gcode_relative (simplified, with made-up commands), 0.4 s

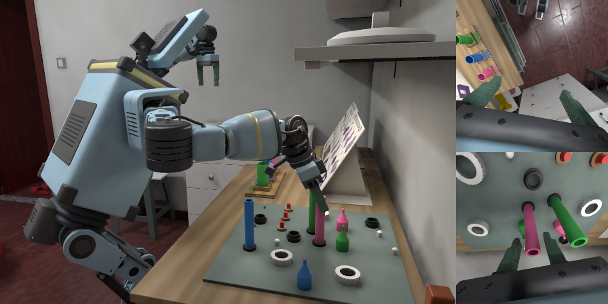R 304 -647 126, 32 -26 -91, 62 78 0, 42. L 484 120 403, 0 0 -100, 0 100 0, 110. Base. Camera -384 -1179 476, 58 78 -24, 80 -60 -3

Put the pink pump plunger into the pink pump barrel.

T1 G91 G1 X0.7 Y-1.0 Z-3.8 A0.1 B0.1 C0.0 S41.9
